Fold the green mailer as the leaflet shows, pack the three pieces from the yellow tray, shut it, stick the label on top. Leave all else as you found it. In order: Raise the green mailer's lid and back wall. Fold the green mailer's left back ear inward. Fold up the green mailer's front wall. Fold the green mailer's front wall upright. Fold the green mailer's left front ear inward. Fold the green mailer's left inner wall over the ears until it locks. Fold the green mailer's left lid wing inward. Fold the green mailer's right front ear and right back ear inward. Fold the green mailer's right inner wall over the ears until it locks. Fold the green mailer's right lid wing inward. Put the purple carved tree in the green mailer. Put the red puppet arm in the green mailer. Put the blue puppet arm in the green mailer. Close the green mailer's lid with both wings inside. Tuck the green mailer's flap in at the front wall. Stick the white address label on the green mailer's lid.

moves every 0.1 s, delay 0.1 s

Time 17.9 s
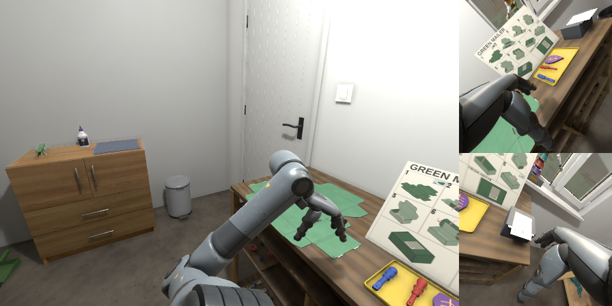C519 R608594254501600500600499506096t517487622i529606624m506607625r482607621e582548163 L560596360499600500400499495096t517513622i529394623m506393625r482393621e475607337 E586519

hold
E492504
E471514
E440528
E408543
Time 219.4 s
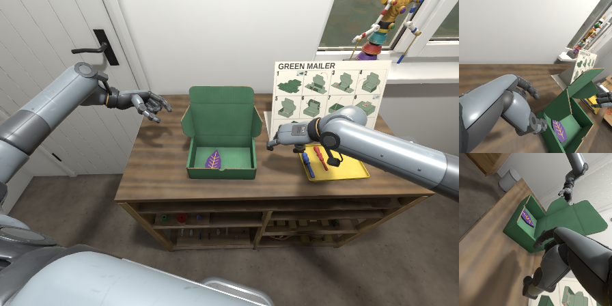C552 R550629359501594534402494521041t517507618i527585620m506544575r487540566e614565264 L445613382576552460467478408028t517485624i526423625m506457575r487459567e388576290 E515552

R545506515500491501500
R540506513500492500500
R530504510500494500500
R521503507500496500500e495501507
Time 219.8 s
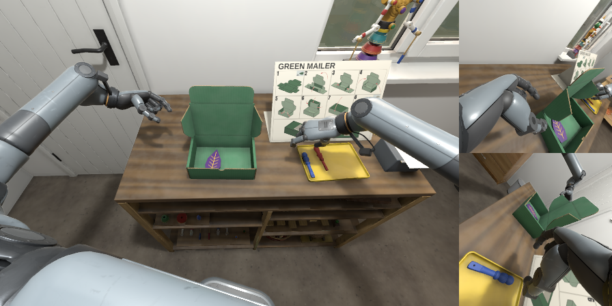C552 R569632366496594534401493509041t517507618i527585620m506544575r487540566e612568266 L445613382576552460467478408028t517485624i526423625m506457575r487459567e387576290 E515552

R511502503500498500500e497499506
R504500501
hold
hold
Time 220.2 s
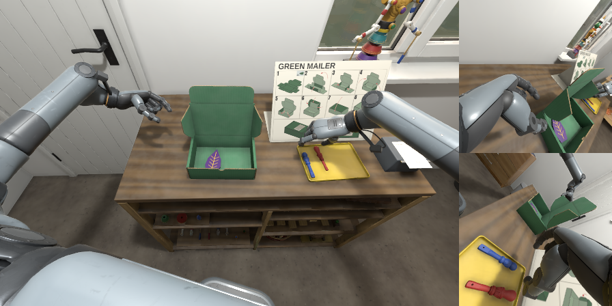C552 R573632367495594534400492506041t517507618i527585620m506544575r487540566e611568267 L445613382576552460467478408028t517485624i526423625m506457575r487459567e388576290 E515552

R503502501t500503496i500498496
R507504502t500509490i500492489
R508505502t500512491i499489490
R507505502t500511494i499489494
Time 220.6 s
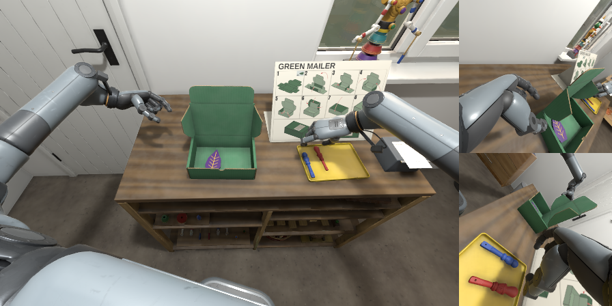C552 R575634368495594534400492506028t517515609i527577610m506544575r487540566e610569268 L445613382576552460467478408028t517485624i526423625m506457575r487459567e388576290 E515552

R507505502t500503500i500499500
R507505502t500510498i499490497m500500498r500500498
R507505502t500503500i500496500m500500501r500500501
R507506502t500502499m500500501r500500501
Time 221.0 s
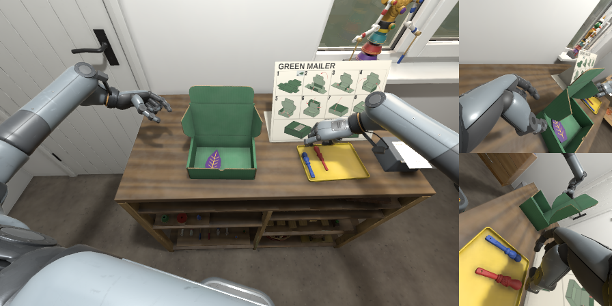C552 R578636369495594534400493506014t517525607i526567608m506544574r487540566e609570269 L445613382576552460467478408028t517485624i526423625m506457575r487459567e388576290 E515552

R507506502t501501499i500496499m500499500r500500501
R508505502t501511496i499488495m500500497r500500497
R508505502t500499500i500500499m500501500r500501500
R507505502i500506502m500500501r500500501
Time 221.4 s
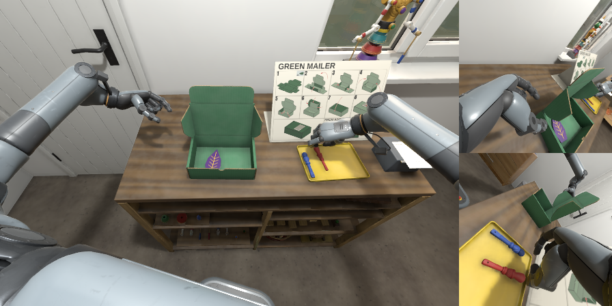C552 R582639369495594534400492506006t518530606i525561606m506544573r487540565e608571270 L445613382576552460467478408028t517485624i526423625m506457575r487459567e388576290 E515552

R507505502m500500502
R508505502
R507505502
R507505502
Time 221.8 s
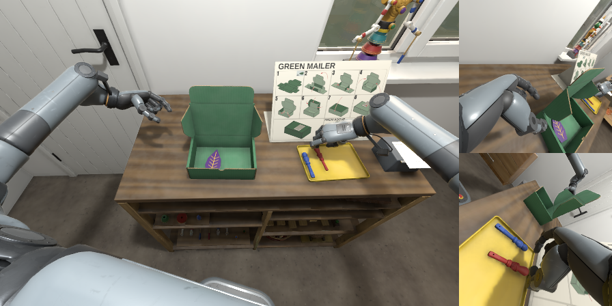C552 R585641370495594534400492506016t517524607i526568609m506544575r487540567e606573271 L445613382576552460467478408028t517485624i526423625m506457575r487459567e388576290 E515552

R507505501
R507504501
R504503501
R501501501500500501500
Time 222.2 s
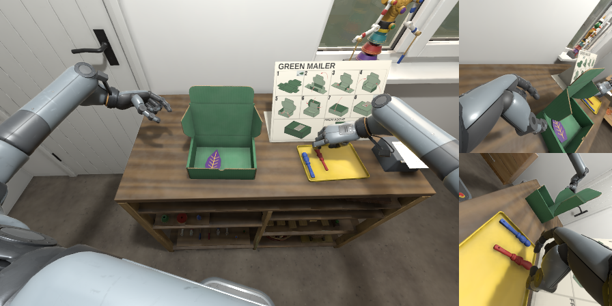C552 R587643371495594534400492506016t517524607i526568609m506544575r487540567e604573273 L445613382576552460467478408028t517485624i526423625m506457575r487459567e388576290 E515552

hold
hold
R500508499
R500516499
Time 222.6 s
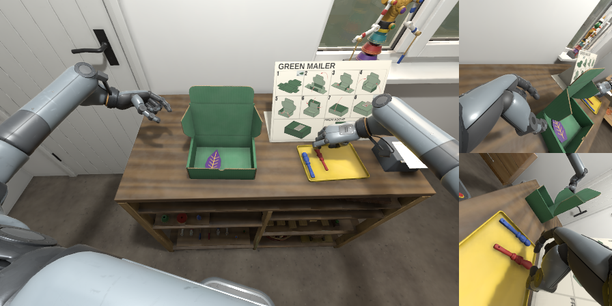C552 R588644371494594534401492506016t517524607i526568609m506544575r487540567e603574274 L445613382576552460467478408028t517485624i526423625m506457575r487459567e388576290 E515552

R500519500
R500517500
R500515499
R500512499
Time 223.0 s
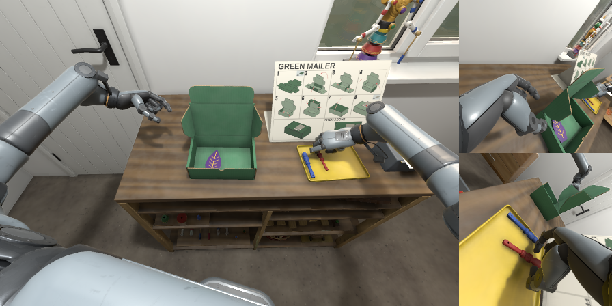C552 R588652371494594534401492506016t517524607i526568609m506544575r487540567e600577275 L445613381576552460467478408028t517485624i526423625m506457575r487459567e388576290 E515552

R500507499
R500502500
hold
hold
R500501500
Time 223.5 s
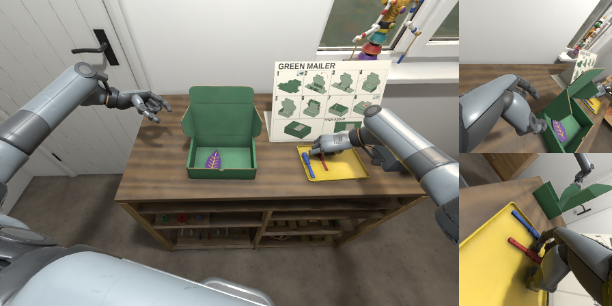C552 R587653371494594534401492506016t517524607i526568609m506544575r487540567e598578276 L445613382576552460467478408028t517485624i526423625m506457575r487459567e388576290 E515552

R500502500
R500502500
hold
Rt500500501
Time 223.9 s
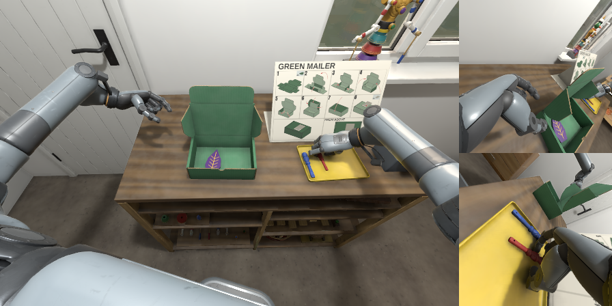C552 R588654371494594534401492506016t517524607i526568609m506544575r487540567e598578277 L445613382576552460467478408028t517485624i526423625m506457575r487459567e388576290 E515552

hold
Rt500502501i500498501
Rt500505500i500496500
R499501500499501500500i500495500
Ri499495500
R500501500500500500500i499495500
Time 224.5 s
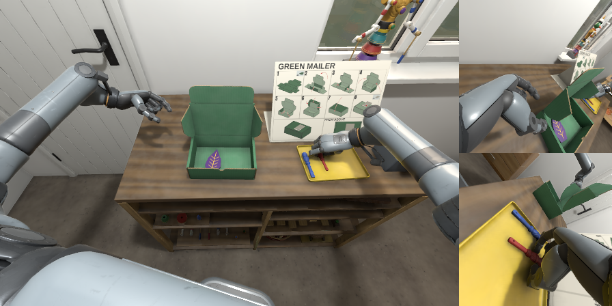C552 R587654371494594533401492507010t517527607i526565609m506544575r487540567e598578277 L445613382576552460467478408028t517485624i526423625m506457575r487459567e388576290 E515552

Rt500502500i500495500
Rt500499500i500500501
R501501500t500501499i500499499m500500499r500500499
Rt501504498i500496498m500500497r500500497
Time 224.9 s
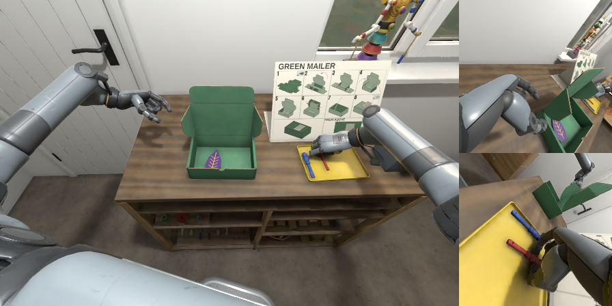C552 R587654371494594533401492507007t517528607i525561609m506544575r487540567e598578277 L445613382576552460467478408028t517485624i526423625m506457575r487459567e388576290 E515552

Rt501506498i499494497
Rm500500497r500500497
Ri500495499m500500497r500500497
Rt501502500i500498500m500500497r500500497
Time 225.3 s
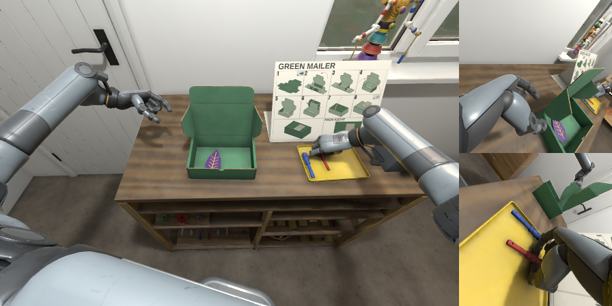C552 R587654371494594533401492507005t517530607i525560608m506544572r487540564e598578277 L445613382576552460467478408028t517485624i526423625m506457575r487459567e388576290 E515552

Rm500500497r500500497
Rt501503499i500497499m500500497
Rt501505498i500495498m500500497r500501498
Rm500500497r500501498
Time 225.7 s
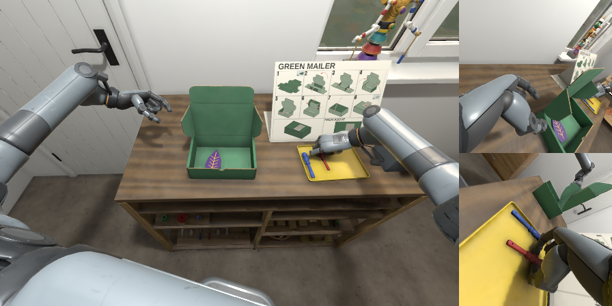C552 R587654371494594533401492507006t517530607i525560608m506544567r487540560e598578277 L445613382576552460467478408028t517485624i526423625m506457575r487459567e388576290 E515552

Rt501506498i499494498m500500497r500501498
Rt501503499i500496499m500501498r500501498
Ri500497499r500501499
Rr500501499
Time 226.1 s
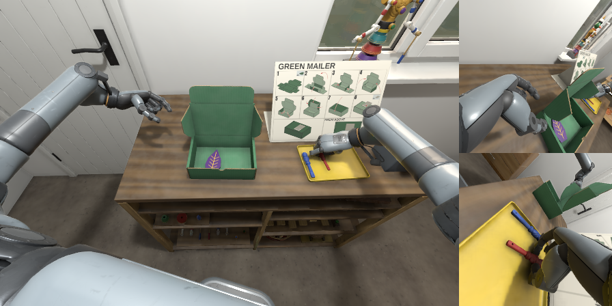C552 R587654371494594533401492507006t517530607i525559608m506545564r487542557e598578277 L445613382576552460467478408028t517485624i526423625m506457575r487459567e388576290 E515552

Rt501505498i500496498
Ri499495498
Rt501506498
R500499500t501504499i500496499m500500499
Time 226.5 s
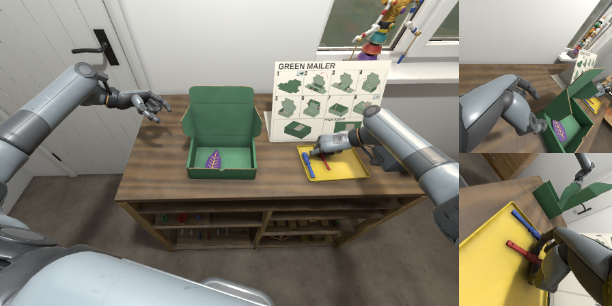C552 R587654371494594533401492507006t517530607i525559608m506545564r486542557e598578277 L445613382576552460467478408028t517485624i526423625m506457575r487459567e388576290 E515552

R500490500i500496498e508493497
R499480500t501502499i500498499
R494471498m500500501r500500501
R487467495m500500502
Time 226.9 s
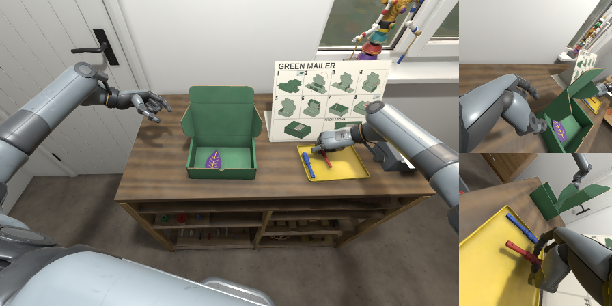C552 R586646371495594533401492507006t517530607i525560609m506545563r486542557e603575273 L445613381576551460467477408028t517485624i526423625m506457575r487459567e388576290 E515552

R478465492i500497499
R470466489500501500500r500500501e521481482
R463471486500503500500
R458478484500506500500m500499501
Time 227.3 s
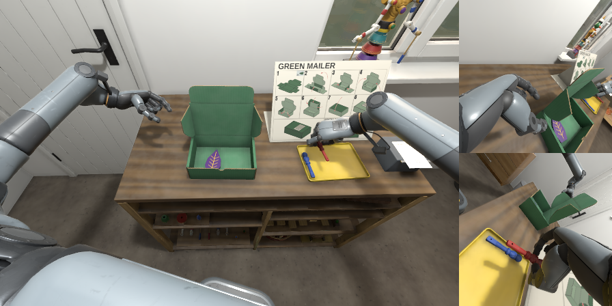C552 R574632366496594533401493509006t517530607i525560609m506545565r487542558e612567266 L445613382576551460467478408028t517485624i526423625m506457575r487459567e388576290 E515552

R454487483500509500500
R452495483500511500500
R452499482500512501500
R452499482500512501500
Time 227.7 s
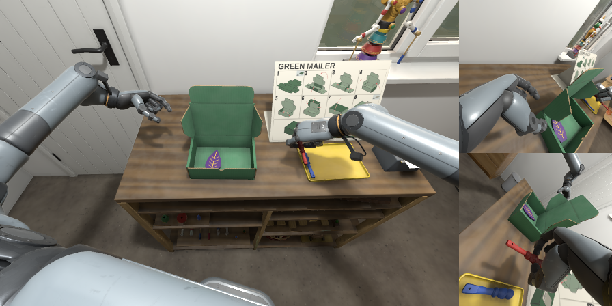C552 R554629359502594533403493525006t517530607i525560609m506544566r487542558e616563262 L445613382576551460467478408028t517485624i526423625m506457575r487459567e388576290 E515552

R451499482500512501500
R450499484501512500500
R451500494501509500500t501503499
R453501506501507501500t501502499
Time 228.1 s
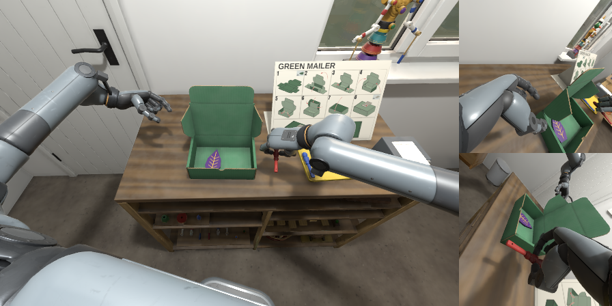C552 R532629353507594533409492540006t517530607i525560609m506544566r487542558e612569265 L445613382576552460467478408028t517485624i526423625m506457575r487459567e388576290 E515552

R456503518
R459504524500501500500t501503499
R463504524
R467503522i500496498m500501499
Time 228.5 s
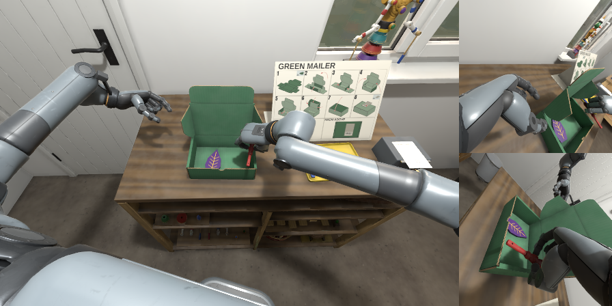C552 R514630362507594533410492543006t517530607i525560609m506544566r487542558e598577277 L445613381576552460467477408028t517485624i526423625m506457575r487459567e388576290 E515552

R475502517t501504498i500495497r500500499
R483501512t501505498i500494497m500501498
R492500506i500496498
Rt501502499i500498499
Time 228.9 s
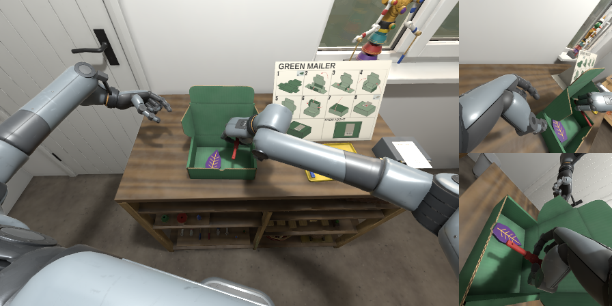C552 R505631368507594533410492543006t517530607i525559608m506545564r486542557e590578283 L445613381576552460467478408028t517485624i526423625m506457575r487459567e388576290 E515552

R500500500m500499501
Rr500500501
R500502500
R499510499
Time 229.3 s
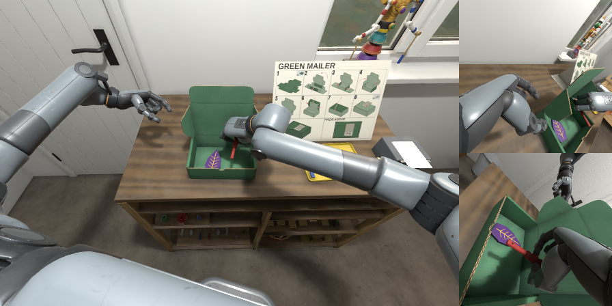C552 R505631368507594533410492543006t517530607i525560608m506544565r487542558e590578283 L445613382576552460467478408028t517485624i526423625m506457575r487459567e388576290 E515552

R498520499
R499530500
R500536499
R500533499
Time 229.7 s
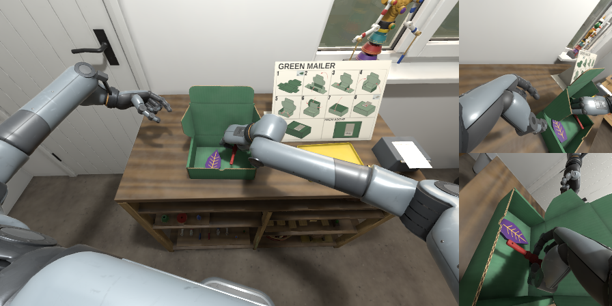C552 R505643368507594533410492543006t517530607i525560608m506544565r487542558e587584281 L445613382576552460467478408028t517485624i526423625m506457575r487459567e388576290 E515552

R500527499
R500521499
R501516500
R500508500
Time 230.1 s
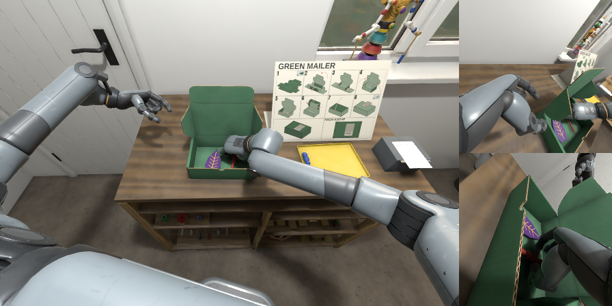C552 R505653368507594533410492543006t517530607i525560608m506544565r487542558e584588280 L445613382576552460467478408028t517485624i526423625m506457575r487459567e388576290 E515552

R500503500
hold
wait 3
Rt500501500i500499500
Rt501500500i500499500
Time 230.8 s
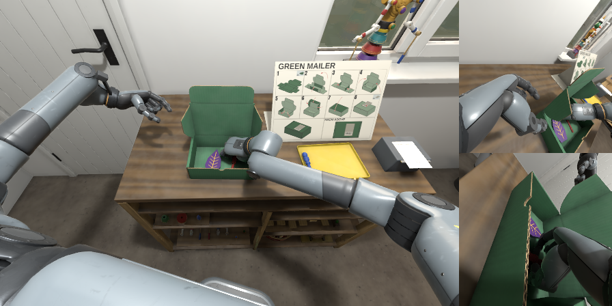C552 R505654368507594533410492543006t517530607i525560608m506544565r487542558e584589280 L445613382576552460467478408028t517485624i526423625m506457575r487459567e388576290 E515552

R500499500t500499500i500501500
Rt500498500i500502500
Rt500497500i500502500
Rt500497500i500503500
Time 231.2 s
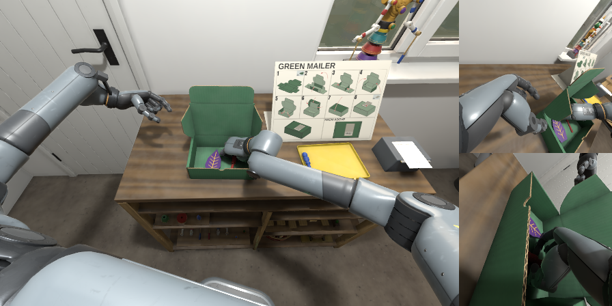C552 R505654368507594533410492543009t517528607i525562609m506544565r487542558e584589280 L445613382576552460467478408028t517485624i526423625m506457575r487459567e388576290 E515552

Ri501505500m500499504r500499503
Rm500500506r500499505
Rm500500506r500499505
Ri500501500m500500505r500499505
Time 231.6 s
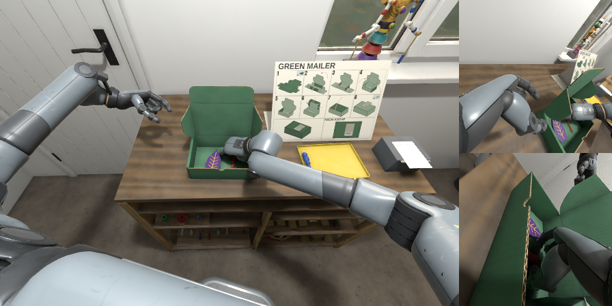C552 R505654368507594533410492543013t517525607i526567609m506544570r487541562e584589280 L445613382576552460467478408028t517485624i526423625m506457575r487459567e388576290 E515552

Rm500500504
hold
Rr500500501
Rm500500501
R500494500e503494503
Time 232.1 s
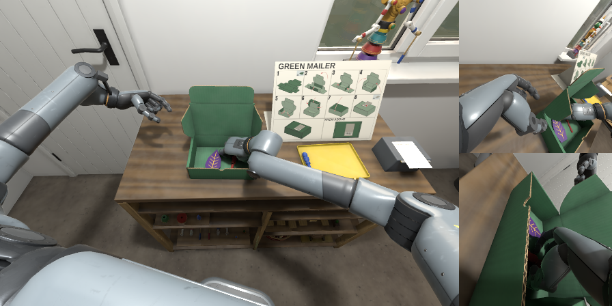C552 R505654368507594533410492543013t517525607i526567609m506544574r487541566e584589280 L445613382576552460467478408028t517485624i526423625m506457575r487459567e388576290 E515552

R500483500
R500473500
R500465500
R504460498
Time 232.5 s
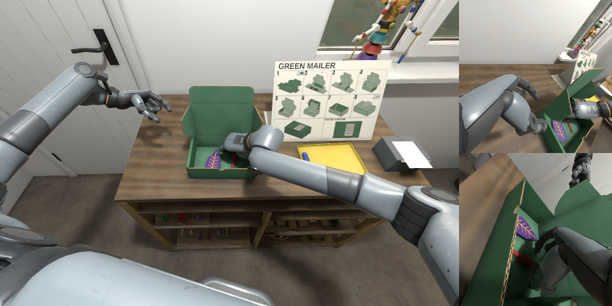C552 R505645368507594533410492543013t517525607i526567609m506544575r487541566e587583282 L445613381576551460467478408028t517485624i526423625m506457575r487459567e388576290 E515552

R511458494
R522466488
R535482481
R544494477
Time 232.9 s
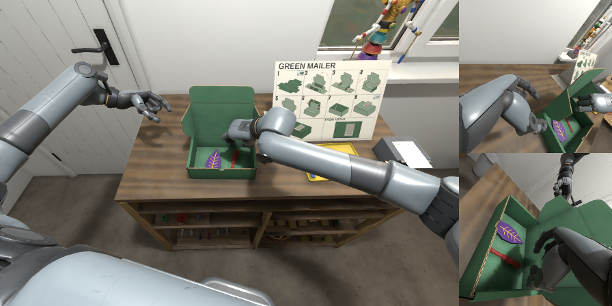C552 R512629364507594534410492543013t517525607i526567609m506544575r487541566e599576277 L445613382576551460467478408028t517485624i526423625m506457575r487459567e388576290 E515552

R547498476
R548500482499498500500
R549502494499494500500e525472480
R550503505499491500500e518468488
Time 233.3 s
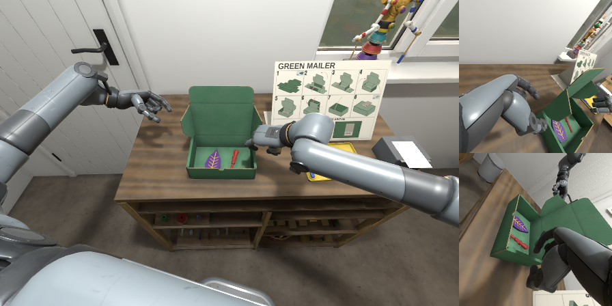C552 R532629355506594533409492540013t517525607i526567609m506544575r487541566e612568265 L445613382576551460467478408028t517485624i526423625m506457575r487459567e387576290 E515552

R551504513500491500500e510475495
R550504516500490500500
R549504515499490500500
R545503513499490500500
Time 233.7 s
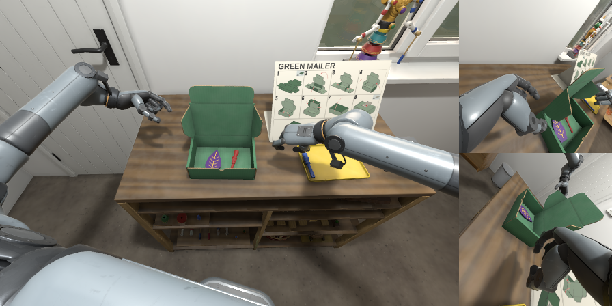C552 R554630360502594534404492527013t517525607i526567609m506544575r487541566e615561263 L445613381576552460467478408028t517485624i526423625m506457575r487459567e388576290 E515552

R540504512500490500500
R533503510500492500500
R525502507500494500500
R515501504
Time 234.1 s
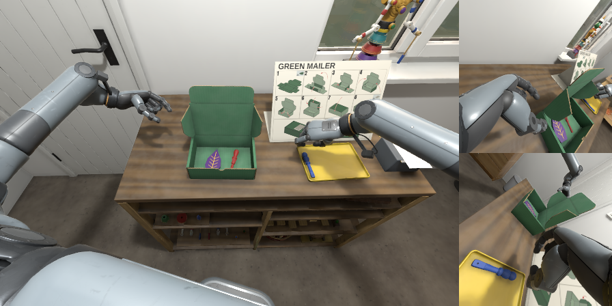C552 R570632365497594534401492514013t517525607i526567609m506544575r487541566e613565264 L445613382576552460467478408028t517485624i526423625m506457575r487459567e387576290 E515552

hold
hold
hold
R500500500
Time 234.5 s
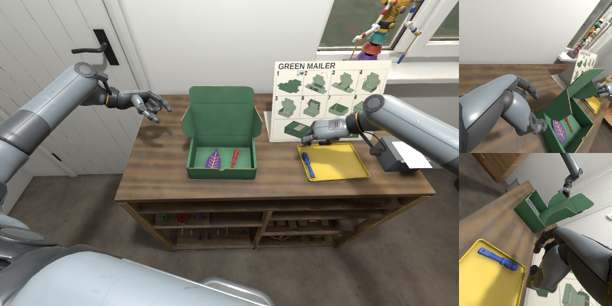C552 R573632366496594534401492513013t517525607i526567609m506544575r487541566e613566265 L445613382576552460467478408028t517485624i526423625m506457575r487459567e388576290 E515552

R501504500t500497500i500503500
R501511500
R501517501
R502520501
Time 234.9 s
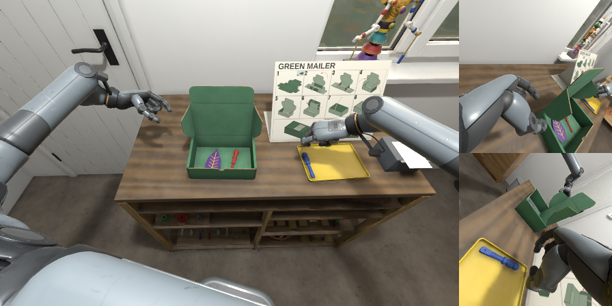C552 R573635366496594534401492513017t517523607i526570609m506544575r487541566e612568265 L445613382576552460467478408028t517485624i526423625m506457575r487459567e388576290 E515552

R502520500500499500500e495506504
R501517500
R501510500
R500505499
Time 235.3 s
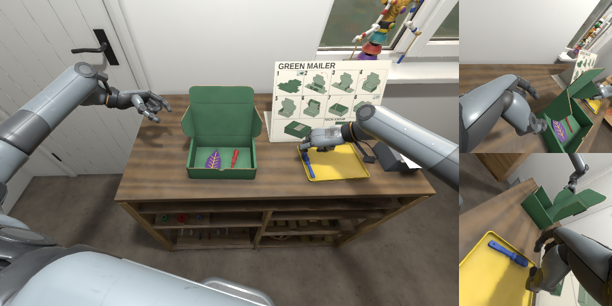C552 R574643366496594534401492512018t517522607i526570609m506544575r487541566e610571267 L445613382576552460467478408028t517485624i526423625m506457575r487459567e388576290 E515552

hold
hold
hold
hold
R501509500
